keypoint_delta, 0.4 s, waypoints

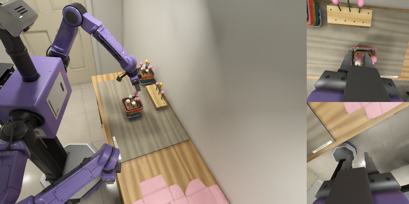R -93 799 257, 0 100 0, 9 0 -100, 40. L -10 770 817, 30 95 8, 28 0 -96, 36. Base. Camera 989, 9 74 67, 99 -12 0

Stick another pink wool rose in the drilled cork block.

R500500500499500500499499500 L622504651488500480515500485 B500500500
